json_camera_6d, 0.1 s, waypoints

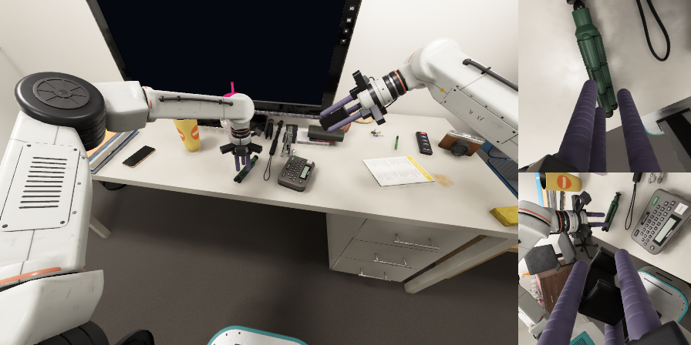R 205 -150 588, -73 38 57, 53 -22 82, 41. L -62 -23 788, 0 70 71, 87 35 -34, 30. Camera 599, 0 -70 -72
{"right": {"position": [0.205, -0.150, 0.588], "rotation": [-0.435, -0.900, 0.035, 0.526, -0.222, 0.821], "gripper": 0.041}, "left": {"position": [-0.062, -0.023, 0.788], "rotation": [0.484, -0.624, 0.613, 0.875, 0.345, -0.340], "gripper": 0.030}}

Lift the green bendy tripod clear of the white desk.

{"right": {"position": [0.206, -0.149, 0.587], "rotation": [-0.430, -0.902, 0.039, 0.525, -0.215, 0.824], "gripper": 0.032}, "left": {"position": [-0.060, -0.013, 0.797], "rotation": [0.484, -0.632, 0.605, 0.875, 0.346, -0.338], "gripper": 0.030}}
